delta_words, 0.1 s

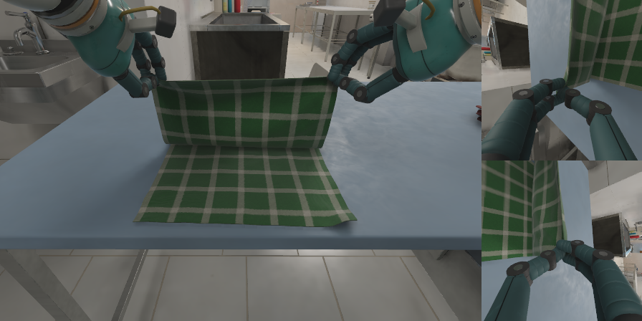R 149 97 362, -44 57 69, 0 -77 64, 0, tips 0 -4 142, 12 1 142, -12 8 145. L -137 102 377, 10 64 76, -1 77 -64, 0, tips 0 2 145, 12 -3 147, -12 0 145. Base. Head 0 34. Camera 1064, 0 57 82, 100 0 0

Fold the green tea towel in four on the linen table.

R down 16 near 16 tipaway 1t500516491i500492496m500483492 L down 15 near 17 tipaway 1t500476484i500520489m500517491 B500500500
